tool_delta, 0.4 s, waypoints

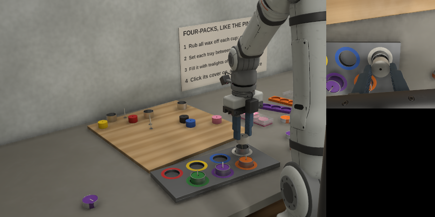R 205 453 985, 0 100 0, 85 0 53, 34. Base. Camera 529, -2 35 94, 100 6 0

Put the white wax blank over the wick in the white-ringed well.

R500500519500500500497 B500500500
